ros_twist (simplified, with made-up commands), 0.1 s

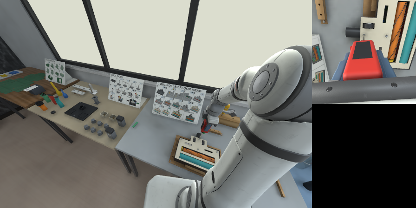R 434 -99 207, 1 0 -100, -99 13 -1, 42. Base. Camera 7 160 735, 74 9 -66, 12 -99 0

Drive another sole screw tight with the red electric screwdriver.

twist: {linear: {x: 0.002, y: -0.001, z: -0.014}, angular: {x: 0.00, y: 0.00, z: 0.00}}
gripper: {position: 0.032}
cmd_vel: {linear: {x: 0.000, y: 0.000}, angular: {z: 0.00}}
